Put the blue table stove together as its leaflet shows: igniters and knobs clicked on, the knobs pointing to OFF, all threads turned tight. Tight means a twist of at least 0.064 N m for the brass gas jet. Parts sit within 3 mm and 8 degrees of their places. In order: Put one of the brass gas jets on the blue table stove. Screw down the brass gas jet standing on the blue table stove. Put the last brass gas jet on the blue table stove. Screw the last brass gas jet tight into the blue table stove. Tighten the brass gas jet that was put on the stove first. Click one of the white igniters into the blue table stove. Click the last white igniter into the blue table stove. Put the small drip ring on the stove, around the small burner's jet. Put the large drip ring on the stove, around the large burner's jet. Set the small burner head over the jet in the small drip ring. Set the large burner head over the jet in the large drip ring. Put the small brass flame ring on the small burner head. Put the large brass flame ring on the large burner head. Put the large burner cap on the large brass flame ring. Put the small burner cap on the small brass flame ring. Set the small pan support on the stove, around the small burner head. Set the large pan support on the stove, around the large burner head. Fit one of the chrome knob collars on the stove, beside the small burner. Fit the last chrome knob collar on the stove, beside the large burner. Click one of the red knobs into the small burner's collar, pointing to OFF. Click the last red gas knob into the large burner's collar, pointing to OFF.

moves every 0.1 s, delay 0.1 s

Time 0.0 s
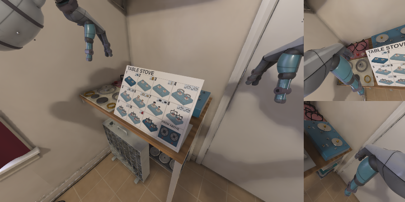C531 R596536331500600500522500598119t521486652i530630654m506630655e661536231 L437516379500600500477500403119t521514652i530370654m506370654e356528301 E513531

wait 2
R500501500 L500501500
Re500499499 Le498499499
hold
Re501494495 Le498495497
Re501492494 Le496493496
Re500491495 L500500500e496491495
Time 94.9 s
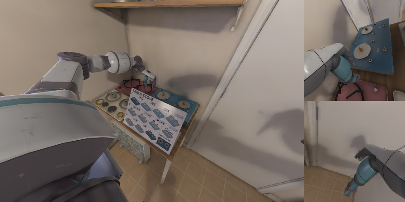C542 R661609291500600500570500571119t521486652i530630654m506630655e647555155 L492636452500600500400500496017t521469653i523419655m509445592e404551368 E545542

L472504512500493500500t500497499i501508499m500500499e490497495
L472504512500493500500t500499500i500501500m500500501
L473504512500493500500t500496500
L472506511500492500500t500496500
L472505512500492500500t500496499i500504499m500500499
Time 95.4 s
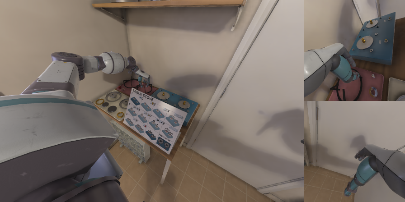C542 R661610291500600500570500571119t521486652i530630654m506630655e647555155 L478638458500600499401500484011t521465653i523421655m509445593e399551366 E545542

L472504512500493500500t501489497i502513497m500500496
L472504512501494500500t500501500i500499500m499500500
L472505512501493500500t500496499i500502499m500500499
L472505511500493500500t499504502i499492502m500500502
L472505511500493501500
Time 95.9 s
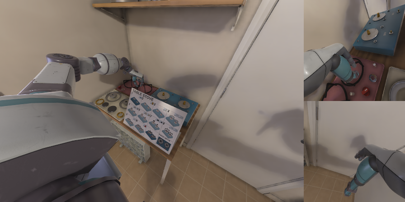C542 R661610291500600500570500571119t521486652i530630654m506630655e647555155 L465640464501600500404501473004t522460652i524426653m509445592e396551364 E545542

L472504512500494501500
L473505512500494500500
L474506511500495500500e500499500
L475506511501495500500
L479506510501496500500
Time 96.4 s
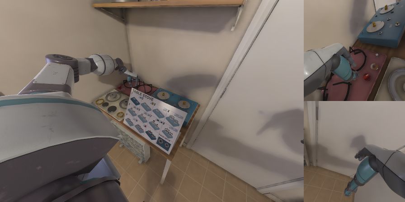C542 R661610291500600500570500571119t521486652i530630654m506630655e647555155 L450643470500600500407500462009t521463653i524421655m509445593e395552363 E545542

L481508508500496500500
L485509506
L489510505500498501500
L494510503
L497509501
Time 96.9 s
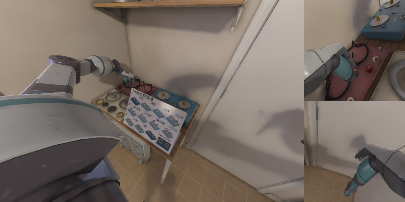C542 R661609291500600500570500571119t521486652i530630654m506630655e647555155 L443647473500600500409500458009t521463653i524421655m509445593e396554364 E545542

L499505500
hold
L500500500
hold
hold
L503499502500493499500
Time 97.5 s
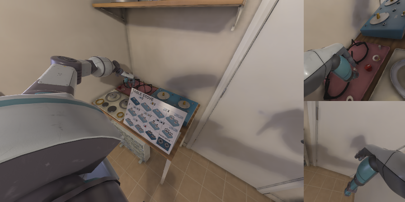C542 R661609291500600500570500571119t521486652i530630654m506630655e647555155 L443648473500600500409500458009t521463653i524421655m509445593e397555364 E545542

L505497504500485499500
L506496505500481500500
L506497504500481501500
L506498503500482500500
L506497503501482500500
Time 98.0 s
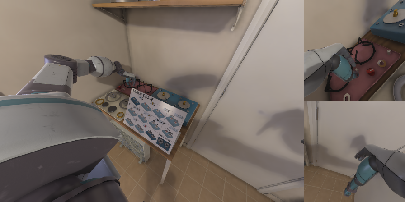C542 R661609291500600500570500571119t521486652i530630654m506630655e647555155 L445647475500600499425499433009t521463653i524421655m509445593e392552362 E545542

L505497504501482500500
L506497504501482500500
L505498503500481500500
L506498503501481500500
L505498504501481500500e501495502
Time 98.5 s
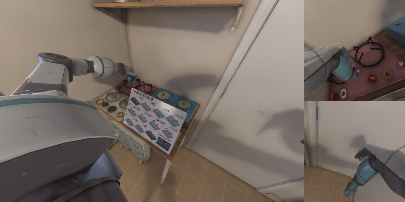C542 R661609291500600500570500571119t521486652i530630654m506630655e647555155 L448646477500600499448499415009t521463653i524421655m509445593e390550360 E545542

L505498504500482500500e503494502
L506498504500482500500
L506499503500481501500
L506500504500481501500
L506499505501481500500
